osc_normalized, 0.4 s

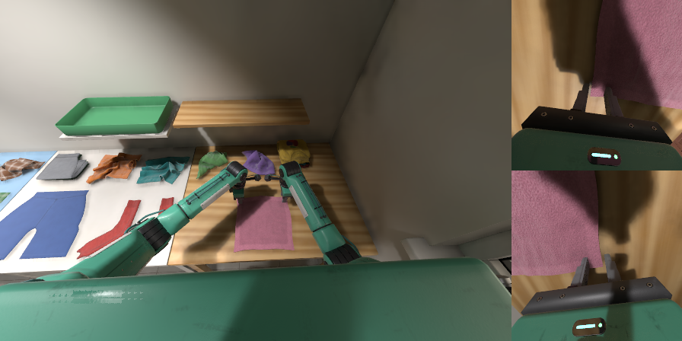R 558 -169 19, -5 1 -100, 100 1 -5, 30. L 561 53 21, -5 0 -100, -100 0 5, 30. Base. Head -3 52. Camera 131 -4 791, 62 -3 -79, -5 -100 0

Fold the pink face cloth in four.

[0.002, 0.000, -0.014, 0.000, 0.000, 0.000, 0.45, -0.003, 0.000, -0.013, 0.000, 0.000, 0.000, 0.46, 0.000, 0.000, 0.000, 0.000, 0.000]
